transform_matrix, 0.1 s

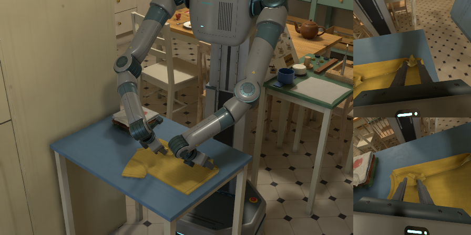R 463 -100 843, -68 1 -73, 40 84 -36, 35. L 475 129 836, -69 18 -70, 25 97 0, 35. Base. Camera 1986 737 1977, -78 -39 -49, -45 89 1
right matrix: -0.615 0.398 -0.681 0.463 0.539 0.842 0.006 -0.100 0.575 -0.363 -0.733 0.843; gripper: 0.035
left matrix: -0.677 0.249 -0.692 0.475 0.173 0.968 0.179 0.129 0.715 0.001 -0.699 0.836; gripper: 0.035
base: 0.000 0.000 0.000

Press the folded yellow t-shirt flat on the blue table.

right matrix: -0.615 0.398 -0.681 0.466 0.539 0.842 0.006 -0.101 0.576 -0.364 -0.732 0.843; gripper: 0.041
left matrix: -0.677 0.250 -0.693 0.480 0.173 0.968 0.180 0.134 0.716 0.001 -0.699 0.836; gripper: 0.041
